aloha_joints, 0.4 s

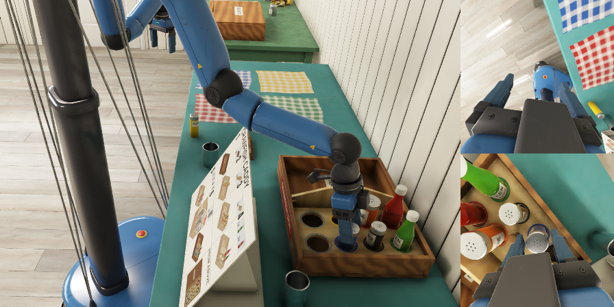R joints 66 21 64 0 -70 0, 304 -710 106, 11 -25 -96, -91 -42 0, 56. L joints 32 0 113 0 -113 -15, 370 400 207, 0 0 -100, 30 -95 0, 94. Torso joints 841. Base. Camera -358 -1095 799, 49 66 -57, 82 -57 4
[0.567, -0.002, 1.969, -0.001, -1.969, -0.266, 1.00, 1.146, 0.374, 1.124, -0.001, -1.218, -0.005, 0.59, 0.841, 0.000, 0.000, 0.000]

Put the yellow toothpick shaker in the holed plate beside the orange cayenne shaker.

[0.568, -0.002, 1.968, 0.000, -1.968, -0.267, 1.00, 1.139, 0.325, 1.292, -0.001, -1.337, -0.008, 0.59, 0.841, 0.000, 0.000, 0.000]
